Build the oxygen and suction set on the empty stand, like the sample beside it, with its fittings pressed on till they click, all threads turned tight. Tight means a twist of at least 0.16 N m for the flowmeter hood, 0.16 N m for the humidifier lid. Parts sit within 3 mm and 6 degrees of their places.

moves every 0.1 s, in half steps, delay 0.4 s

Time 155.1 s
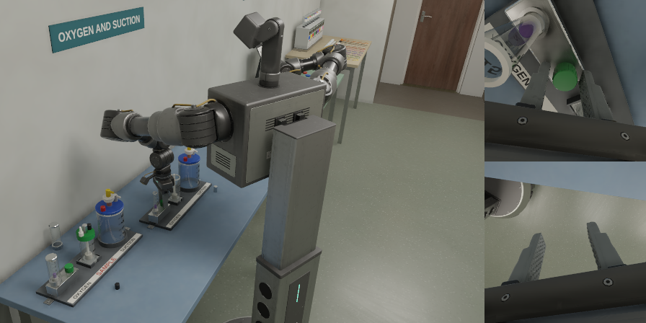C528 R549699694500600500501500600052e605610704 L431754627500600500452500588037e401650587

L486408497500494498500
L470398494500486498500e468426474
L449404489500478498500e463426460
L425436481502466496500e458450441
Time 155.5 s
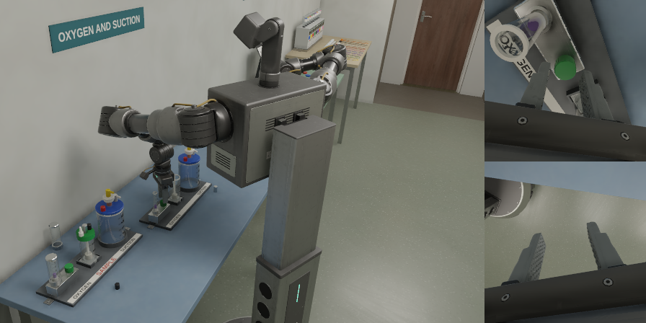C528 R549699694500600500501500600052e605610704 L431747627500600500452500588037e399646586

L402466475504456496504
L383492466504446496500
L377506458504442496505
L376512450506440496500
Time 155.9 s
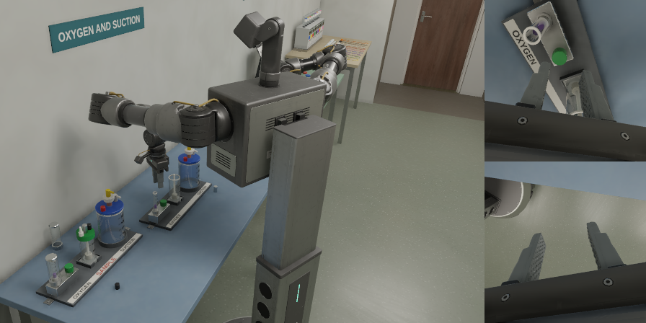C528 R549699694500600500501500600052e605610704 L425728626501600501444500583037e393632581

L384510446506440498503
L388510439506440498500e478502411
L391510435508440497500
L391510427508440499500
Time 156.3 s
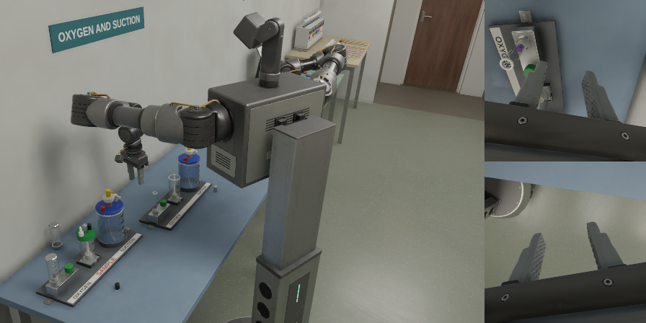C528 R549699694500600500501500600052e605611704 L403724620503600504418500558044e384630564

L396512421506440502503
L400512415506440502500
L406512410506442502500
L409510404506442502500e504500418
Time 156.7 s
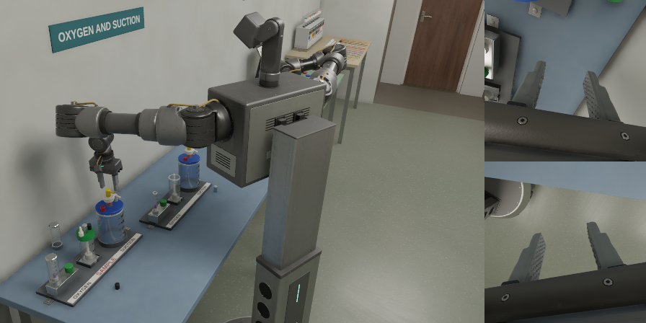C528 R549699694500600500501500600052e605610704 L379726607502599510402501519047e379631545

L417510403506444504500
L428520407506448504500
L442530420504456504500
L460532445502470502500
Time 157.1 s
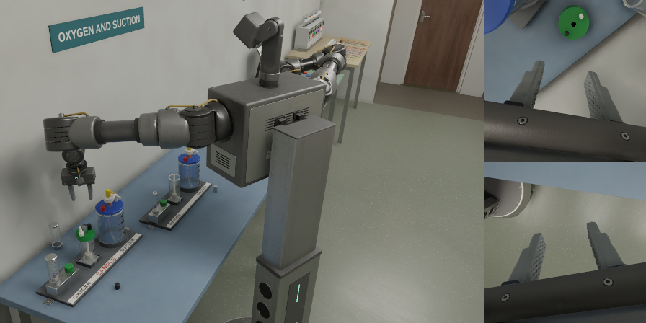C528 R549699694500600500501500600052e605610704 L359729590497599514403500476050e378634528

L480528471502484502500
L493518490
hold
hold
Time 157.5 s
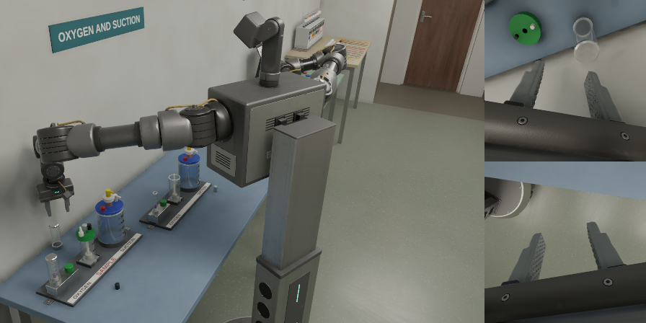C528 R549698694500600500501500600052e605610704 L344733571490598516418500443050e380635515

hold
hold
L502512500
L504528502
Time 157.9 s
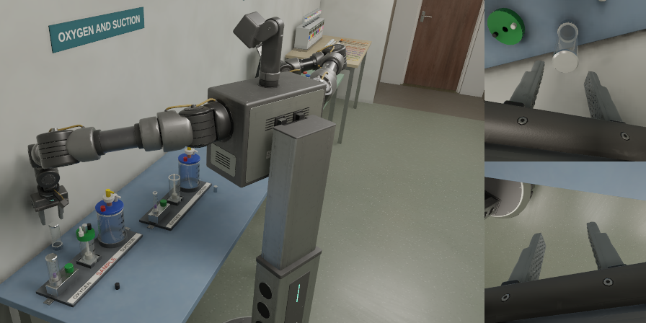C528 R549699694500600500501500600052e605610704 L341737567488598516422500437050e380637513

L504542502
L502544502
L500540498
L500528500
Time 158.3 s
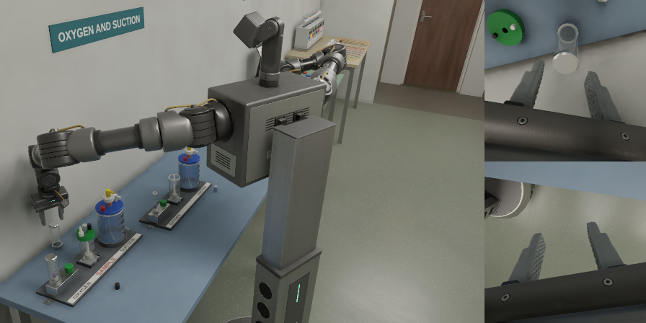C528 R549699694500600500501500600052e605610704 L342738567488598516422500438050e381638513

L500514500
hold
hold
L500498500500500500474
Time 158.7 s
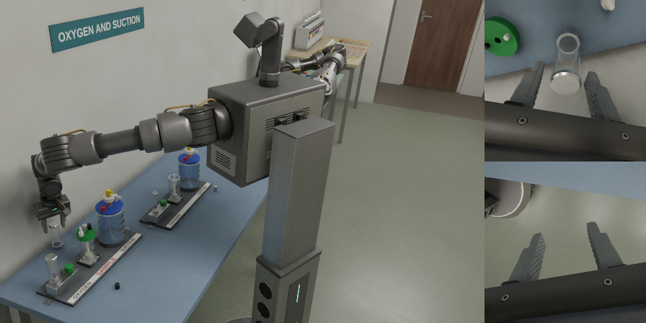C528 R549699694500600500501500600052e605610704 L342746567488598516422500438050e381642516

hold
hold
hold
hold
hold
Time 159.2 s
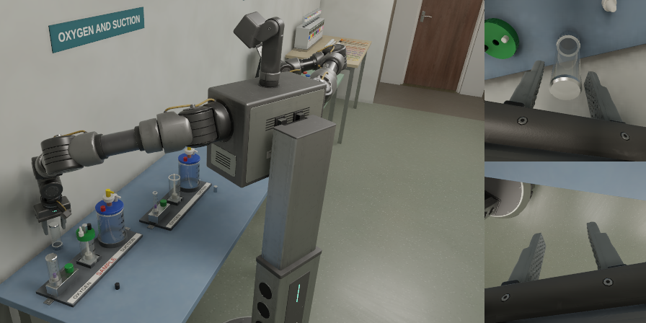C528 R549699694500600500501500600052e605610704 L342747568488598516422500438050e381643516

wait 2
L502486502
L509468507
L522442529500504500500
L541428549500506500500
L563426572498508500500
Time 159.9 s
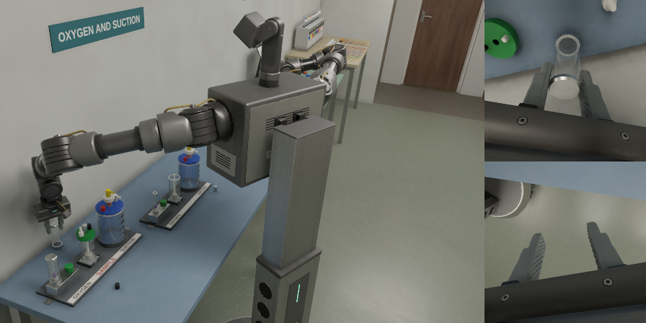C528 R549699694500600500501500600052e605610704 L342747568488598516422501438033e381643516

L580432585500510500500
L590440586500512498500e491476545
L596444586500512498500e492474553
L599450577500512500500
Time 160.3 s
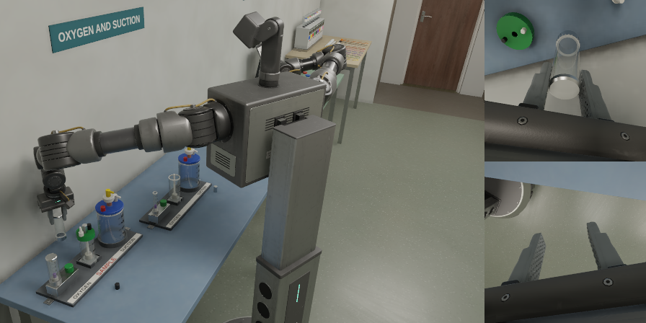C528 R549698694500600500501500600052e605610704 L346738573488598516421500439033e380639515

L605452573500514500500
L613452567500514500500
L616452562500514498500
L620452556500514498500e504460584
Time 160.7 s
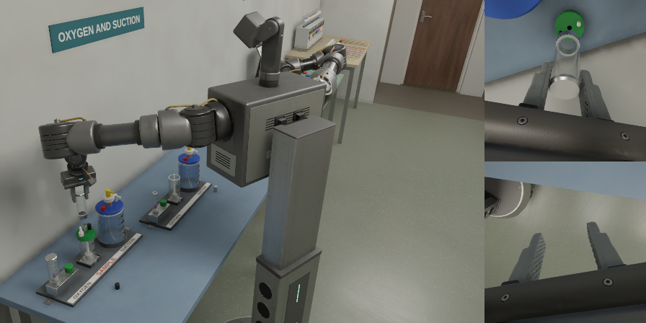C528 R549699694500600500501500600052e605610704 L363725590489598517416500445033e379634522

L619452546500514498500e508438590
L619456536500514500500e514436589
L616460526500514498500e520444587
L599474517500512498500e523452579
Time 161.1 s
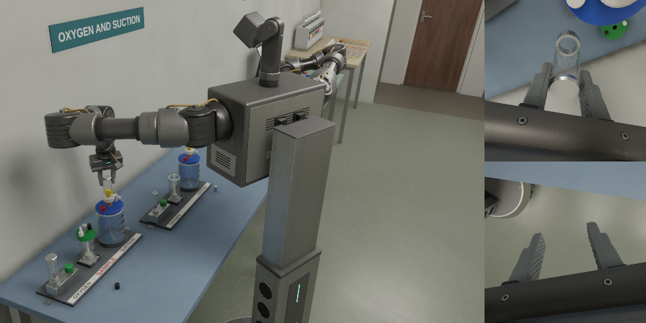C528 R549699694500600500501500600052e605610704 L386715604490598518411500453033e378631535

L581488511500510498500
L559508506
L540516503500504500500
L524520500
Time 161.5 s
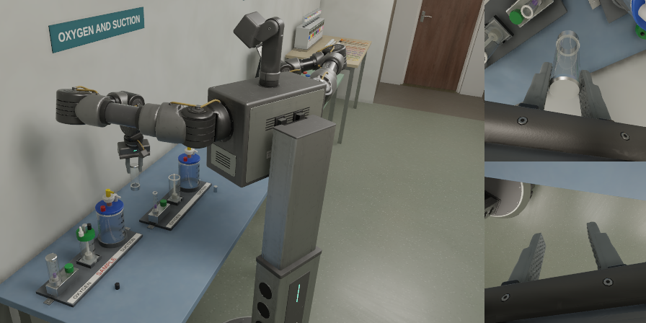C528 R549699694500600500501500600052e605610704 L410706612492598519407500462033e381619553

L514516501500502500500
L508508499
L502502500
hold
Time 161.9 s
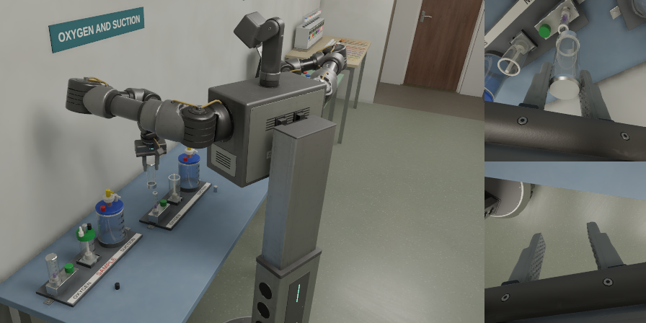C528 R549699694500600500501500600052e605610704 L423706614493598519406500467033e384617564

hold
hold
L502512498
L502526498
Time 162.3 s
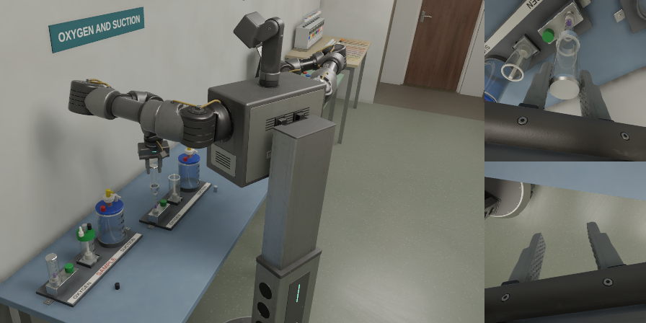C528 R549699694500600500501500600052e605610704 L425708614494598519405500468033e385619566

L502544498
L500558498
L500568498
L500568498
L502560500
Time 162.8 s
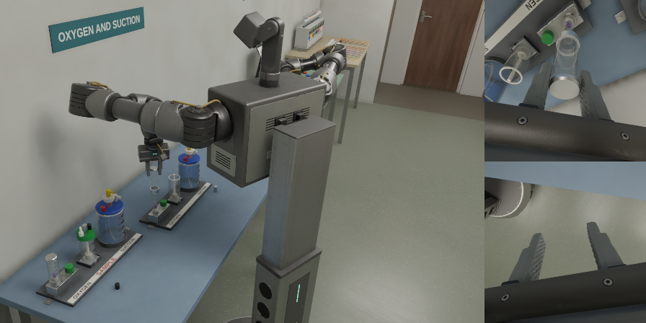C528 R549699694500600500501500600052e605610704 L425712614494598519405500468033e385621566

L502552500
L502542500
L500532498
L498520500
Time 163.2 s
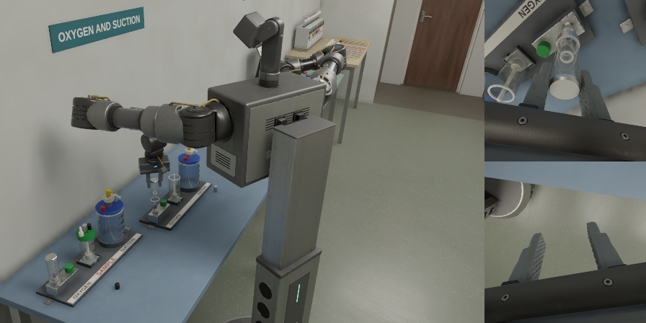C528 R549699694500600500501500600052e605610704 L425725614494598519405500468033e385632567

L500514498
L500506500
hold
hold
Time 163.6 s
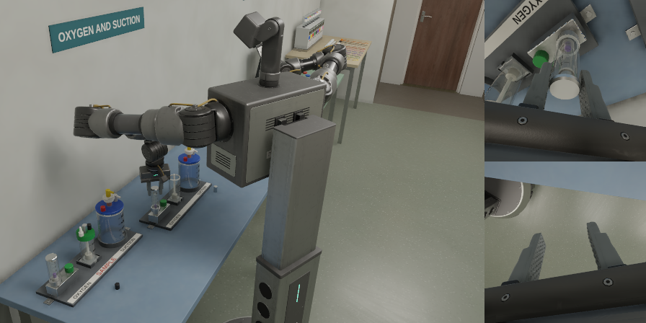C528 R549699694500600500501500600052e605610704 L425734614494598519405500468033e386639566

L500500500
hold
hold
hold
hold
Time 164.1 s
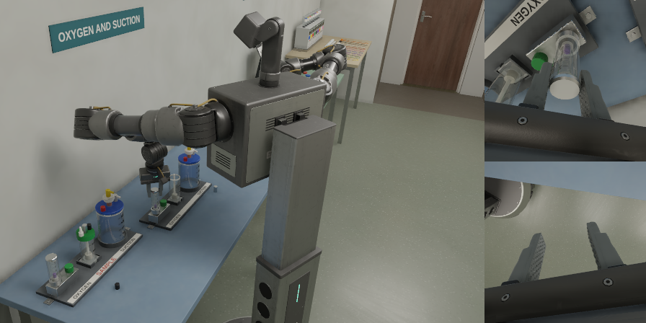C528 R549699694500600500501500600052e605610704 L425735614494598519405500468033e386641565

hold
hold
hold
L500500500500500500510
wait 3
L500500498496500498500
L502504496478502493500
L502504496463504488481
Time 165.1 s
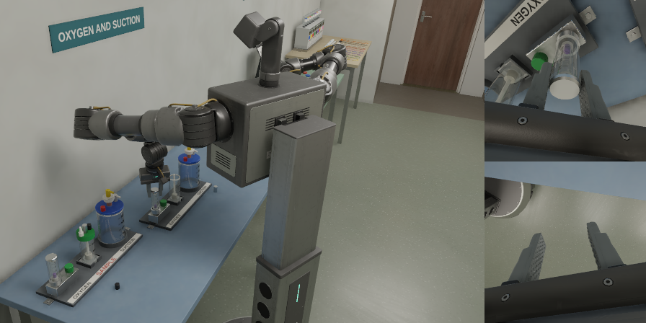C528 R549699694500600500501500600052e605610704 L425735614494598519405500468036e386641565

L502502498469502490500
hold
hold
L500500500500512500500
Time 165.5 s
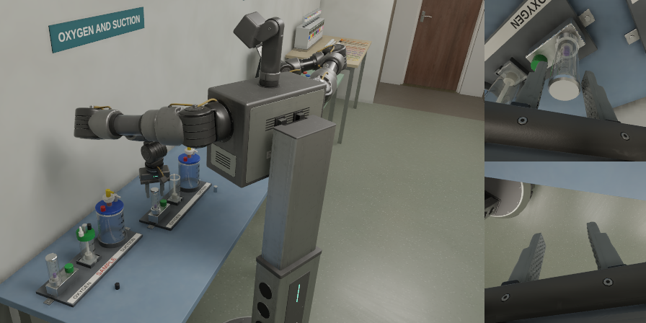C528 R549698694500600500501500600052e605610704 L425735613496599513405500468043e387640568

L500500500500552500500
L500500502500592500500e500486506
L500500502500614500500
L500500502500618500500e503478512
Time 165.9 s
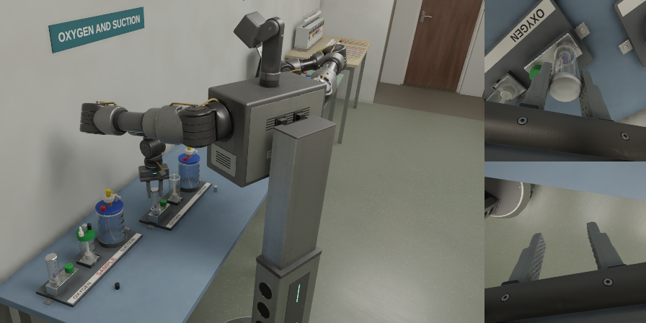C528 R549699694500600500501500600052e605610704 L425735613500600500405500469033e389639573

L500500502500618500500
L500500502500622500500
L500500500500620500500e503480510
L500500500500620500500
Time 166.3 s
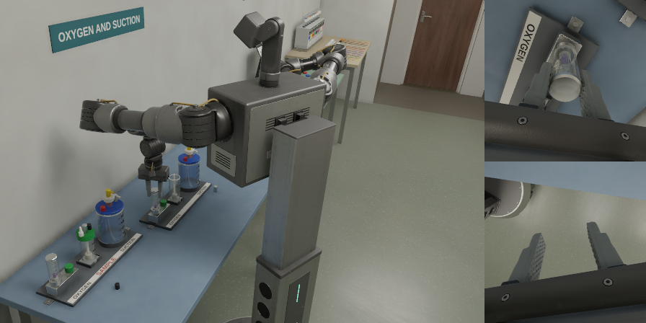C528 R549699694500600500501500600052e605610704 L425735613500600500403500523033e389637574

L502500500500620500500
L502500500500618500500
L502500500500620500500e505480512
L502500500500620500500
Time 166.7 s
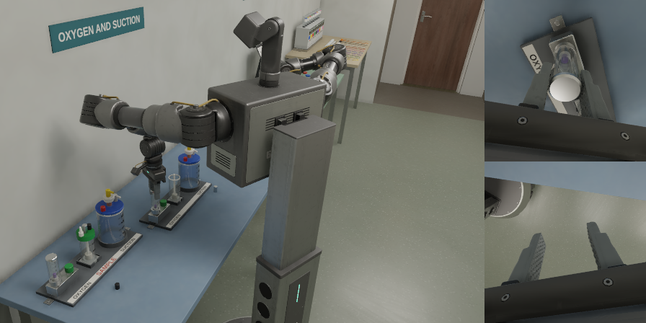C528 R549699694500600500501500600052e605610704 L425735613500600500451500587033e390633576

L502500500500620500500e498498498
L502500500500620500500
L502500498500620500500
L500500498500618500500e498502496
